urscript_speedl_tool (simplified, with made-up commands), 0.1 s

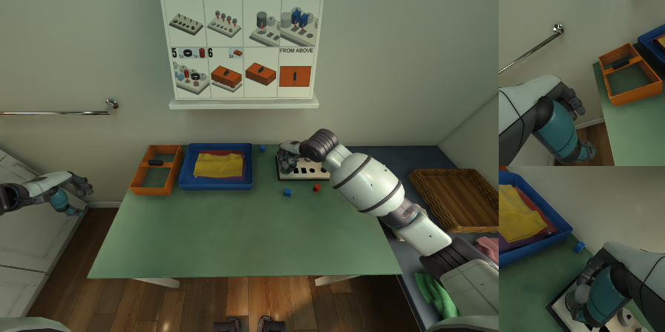R 163 629 498, 0 100 -1, -34 1 94, 34, tips 21 28 153, 30 81 154, 5 84 154. L -549 532 269, 1 100 -1, 26 -1 -97, 56, tips 22 -19 154, 30 -96 155, 6 -96 155. Base. Head 0 52. Camera 693, 0 79 61, 100 0 0

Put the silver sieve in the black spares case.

right: speedl(in_tool([0.000, -0.001, 0.009, 0.00, 0.00, 0.00]), a=5)
right: rq_move(213)
right: set_thumb([0.000, 0.000, 0.000])
right: set_index([0.000, 0.000, 0.000])
right: set_middle([0.000, 0.000, 0.000])
left: speedl(in_tool([0.000, 0.000, 0.000, 0.00, 0.00, 0.00]), a=5)
left: rq_move(134)
left: set_thumb([0.000, 0.000, 0.000])
left: set_index([0.000, 0.000, 0.000])
left: set_middle([0.000, 0.000, 0.000])
set_base([0.000, 0.000, 0.00])
set_head([0.00, 0.00])
